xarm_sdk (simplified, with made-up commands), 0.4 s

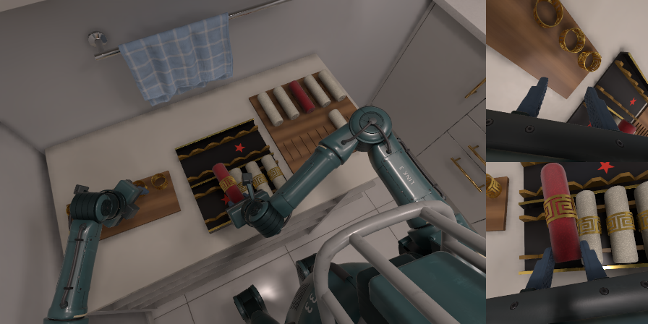R 411 61 101, 56 6 -82, 9 -100 -1, 38. L 530 319 124, 30 -25 -92, 40 -84 36, 55. Base. Camera 168 171 893, 40 -20 -90, -44 -90 0
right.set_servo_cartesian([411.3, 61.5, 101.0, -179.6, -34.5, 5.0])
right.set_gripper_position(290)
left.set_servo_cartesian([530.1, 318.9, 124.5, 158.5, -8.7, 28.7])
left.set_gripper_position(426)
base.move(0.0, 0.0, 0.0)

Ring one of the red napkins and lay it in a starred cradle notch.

right.set_servo_cartesian([401.8, 79.9, 90.1, -179.7, -34.9, -0.8])
right.set_gripper_position(212)
left.set_servo_cartesian([532.3, 356.5, 119.9, 162.5, -14.4, 28.7])
base.move(-0.1, 0.2, 0.0)
